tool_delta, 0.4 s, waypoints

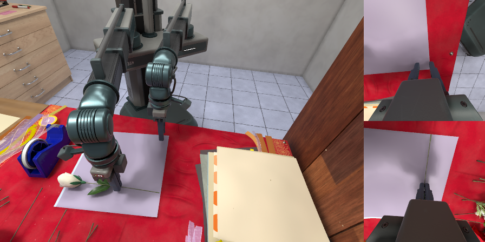R -159 482 241, 0 100 1, -7 1 -100, 1. L -50 482 443, 0 100 1, 5 -1 100, 26. Camera 1158, 3 68 73, 100 -5 0

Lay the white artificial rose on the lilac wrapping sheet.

R500500506500500500499 L500500506
